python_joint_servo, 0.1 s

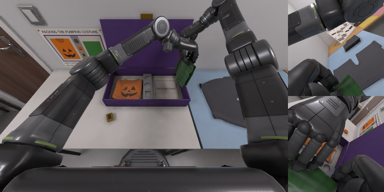R joints 95 19 -51 24 92 -103 -80, 617 -228 1078, 0 0 -100, 0 100 0, 0, tips 12 66 111, 24 54 124, 2 54 124, -13 52 122, -28 54 109. L joints 86 -3 -67 59 105 -56 -37, 502 -226 1078, 0 -37 -93, 0 93 -37, 0, tips 18 -46 122, 19 -60 126, 3 -55 124, -13 -52 122, -28 -54 109. Torso joints 293. Base. Head 0 52. Camera 89 -2 1374, 58 0 -81, 0 -100 0
right.servo_j([1.653, 0.333, -0.896, 0.420, 1.604, -1.803, -1.389])
right.gripper.move(0.000)
right.move_thumb(0.012, 0.066, 0.111)
right.move_index(0.024, 0.054, 0.124)
right.move_middle(0.002, 0.054, 0.124)
right.move_ring(-0.013, 0.052, 0.122)
right.move_little(-0.028, 0.054, 0.109)
left.servo_j([1.501, -0.059, -1.177, 1.032, 1.830, -0.978, -0.651])
left.gripper.move(0.000)
left.move_thumb(0.018, -0.046, 0.122)
left.move_index(0.019, -0.060, 0.126)
left.move_middle(0.003, -0.055, 0.124)
left.move_ring(-0.013, -0.052, 0.122)
left.move_little(-0.028, -0.054, 0.109)
torso.move(0.293)
base.move(0.000, 0.000, 0.000)
head.move(-0.001, 0.906)

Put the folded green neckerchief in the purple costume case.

right.servo_j([1.650, 0.333, -0.896, 0.421, 1.604, -1.801, -1.389])
right.move_thumb(0.020, 0.076, 0.105)
right.move_index(0.020, 0.034, 0.115)
right.move_middle(0.005, 0.045, 0.119)
right.move_little(-0.028, 0.055, 0.109)
left.servo_j([1.499, -0.058, -1.177, 1.034, 1.829, -0.976, -0.652])
left.move_thumb(0.021, -0.080, 0.100)
left.move_index(0.020, -0.034, 0.114)
left.move_middle(0.004, -0.045, 0.119)
head.move(0.001, 0.906)
